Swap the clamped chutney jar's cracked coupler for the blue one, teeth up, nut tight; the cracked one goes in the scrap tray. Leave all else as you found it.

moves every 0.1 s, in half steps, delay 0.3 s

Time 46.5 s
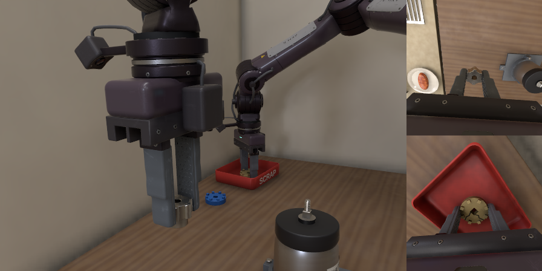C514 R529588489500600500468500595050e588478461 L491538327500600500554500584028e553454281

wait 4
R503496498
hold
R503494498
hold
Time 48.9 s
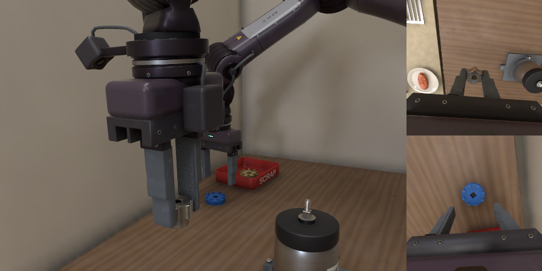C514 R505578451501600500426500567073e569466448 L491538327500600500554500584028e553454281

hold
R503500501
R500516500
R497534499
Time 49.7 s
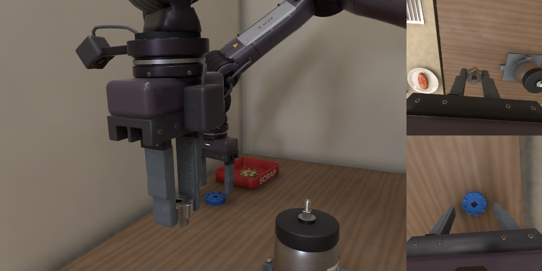C514 R504584450500600500425500567073e567469447 L491538327500600500554500584028e553454281

R502510499
hold
R503496498
R503496498500498500460
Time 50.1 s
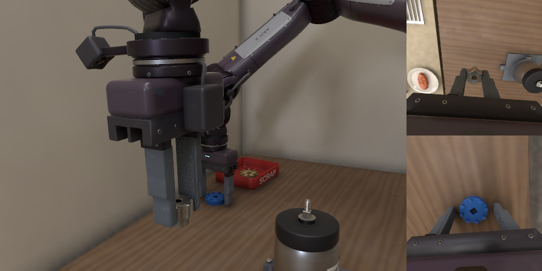C514 R503590450500600500425500567073e565472447 L492538327500600500554500584028e553454281

R504496500500500500460
R503498498500500500460
R502498499
hold
R503496498500500500460
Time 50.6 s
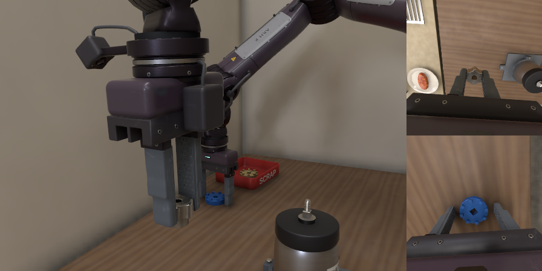C514 R504589450500600500425500566073e565472447 L492538327500600500554500584028e553454281

R503498498500500500460
R503498498500500500490
R503498498500500500490
R502498499500500500490
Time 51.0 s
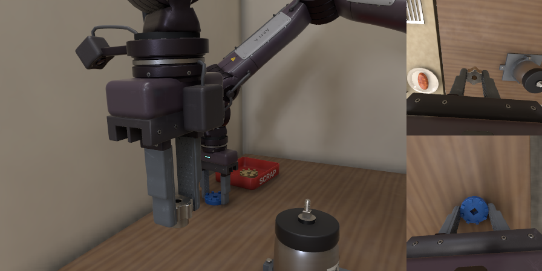C514 R504589450500600499425500566051e565472447 L492538327500600500554500584028e553454281

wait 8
R502500499
hold
hold
hold
R503482498
R503464498
R502442496
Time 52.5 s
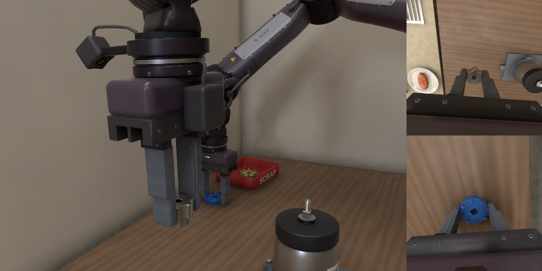C514 R503589450500600500425500566051e564472446 L492538327500600500554500584028e553454282

R507428489500502500500
R516428460500506500500
R527436432502508499500
R532444418502510499500
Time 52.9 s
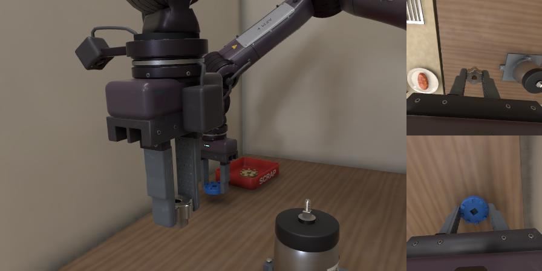C514 R504578450500600499425500567051e569467448 L491538327500600500554500584028e553454281

R535452411500510500500e513474494
R536458408500510500500
R535458407499512498500
R535458407499512498500
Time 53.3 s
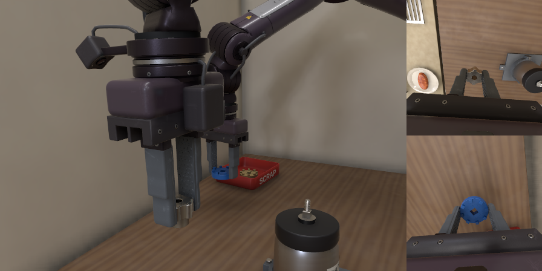C514 R510566433499600500430499572051e575460449 L492538327500600500554500584028e553454281

R536458408500510500500
R536460408500510500500
R535460407499510498500
R535466404497512499500
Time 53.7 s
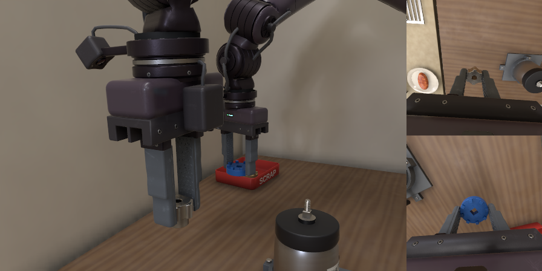C514 R517557412499600501437499578051e577455447 L491538327500600500554500584028e553454282

R537474403497512499500
R539482402499512498500
R538492400500512500500e456494459
R535500404500510500500e449510463
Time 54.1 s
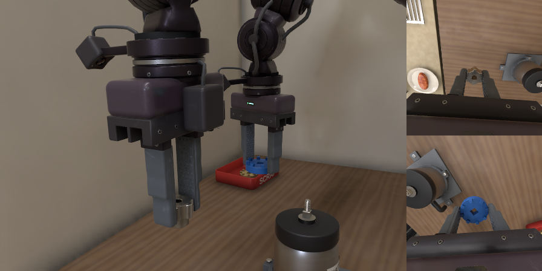C514 R525550391499600500444500583051e573450441 L492538327500600500554500584028e553454282

R532504413497510499500e447520467
R526504431497508499500e457516468
R521502450498506501500e471506471
R514500473
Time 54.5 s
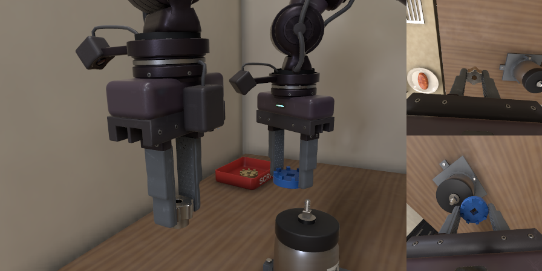C514 R532549370500600500452499587051e563450432 L492538327500600500554500584028e553454282

hold
hold
hold
R501500497
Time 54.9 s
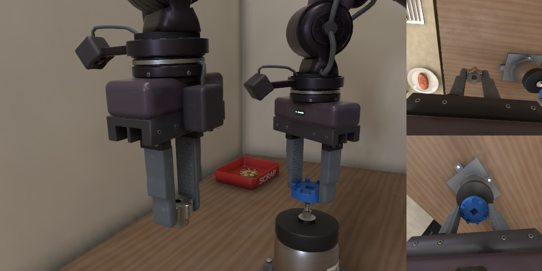C514 R535550364499600500454500589051e560451428 L492538327500600500554500584028e553454282

hold
R502500499
R500502500
R500508500
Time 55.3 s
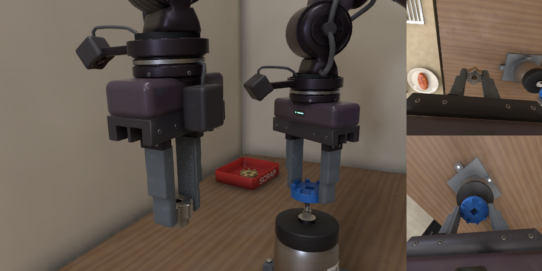C514 R535550364499600500454500589051e560451428 L491538327500600500554500584028e553454282

R500512500
R501514497
R502516496
R503516498500502500500
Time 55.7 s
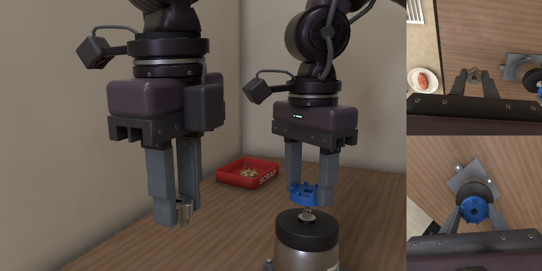C514 R534552364499600500454500589051e559452428 L492538327500600500554500584028e553454282

R503514498
R502514499500500500500
R502516499
R502512499
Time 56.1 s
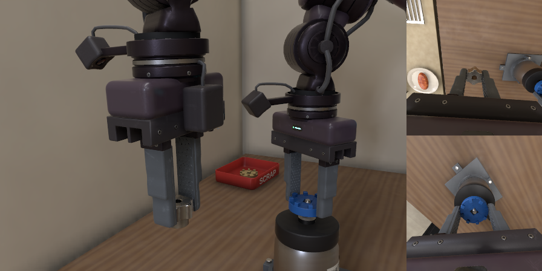C514 R534556364500600500455500589051e557453427 L492538327500600500554500584028e553454282

hold
hold
R502502496500500500515
hold
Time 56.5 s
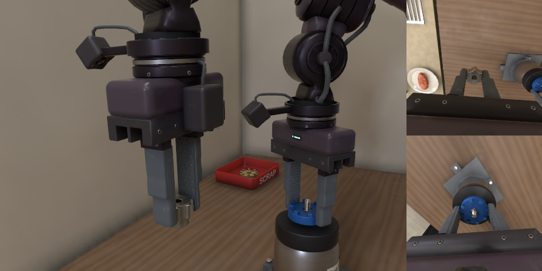C514 R534558364500600500454500589051e556454427 L492538327500600500554500584028e553454282

hold
hold
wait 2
R503494501
R502484499
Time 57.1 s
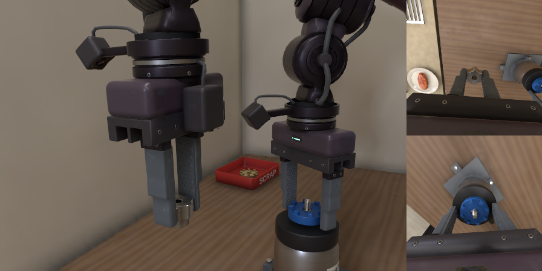C514 R534559364500600500454500589066e556454426 L491538327500600500554500584028e553454282

R502472499
R502460499
R500452504
R491452531
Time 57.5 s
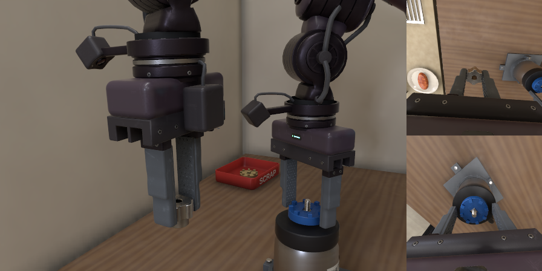C514 R534556364500600500454500589066e557453427 L492538327500600500554500584028e553454282

R480458559 L505498501501498502500
R472470578e536512548 L521502515501496502500
R466482586 L539506530500492500500
R465486589 L557508545499488498500
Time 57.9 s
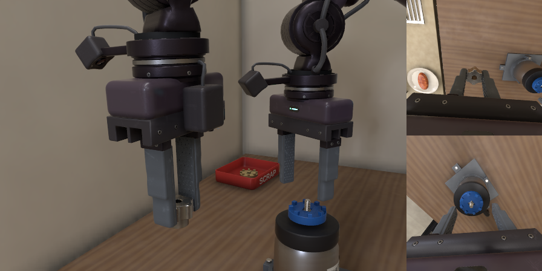C514 R532546369500600500454500589066e565450434 L492538327500600500554500584028e553454281

R465486589e535496523 L571510555500486500500
R467486588e534484510 L579510562500486500500
R467484588e528482504 L583510564500484500500
R466484583 L582514567500484500500
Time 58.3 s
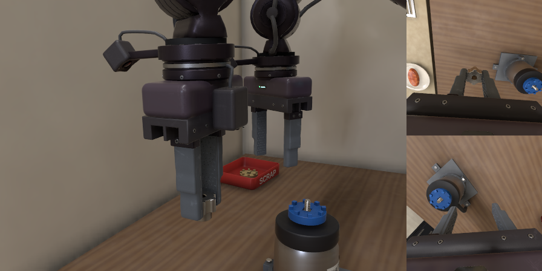C514 R524542389500600499454501589066e574452443 L501540336500600500548500588028e553454281

R471486576 L581518568502484499500
R478492560e504492495 L576522564502484499500
R483492541e501482486 L570522558500486500500
R494494520e497486488 L557518545500490500500
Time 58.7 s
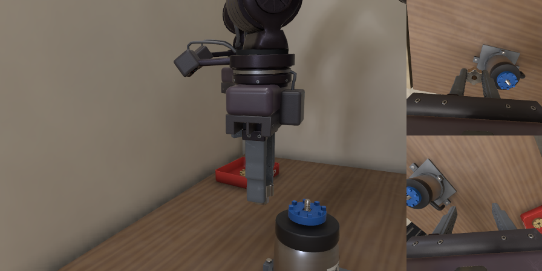C514 R516539408500600499454501589066e580451445 L519543351499600500537501593028e552456286

R500496504 L540512532502492499500
L523506514
L508502502
hold
